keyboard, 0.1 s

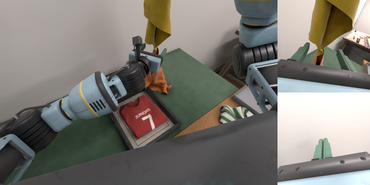R 81 -38 488, -54 11 83, 84 1 55, 2. L 62 302 461, 40 11 91, 92 0 -40, 80. Base. Head -15 52. Camera 1398, 0 79 61, 100 0 0

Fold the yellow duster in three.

R> x2 L> w7 k1 e3 z3
